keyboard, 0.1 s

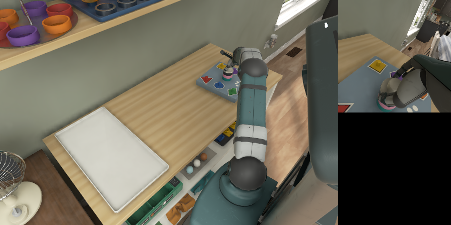R 340 793 1122, -29 93 22, 59 0 81, 28, tips 23 18 124, 15 77 125, 6 45 62. Base. Camera 898, -1 72 69, 100 2 0

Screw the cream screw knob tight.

> x15 thumb 0 -4 1 index 0 6 1
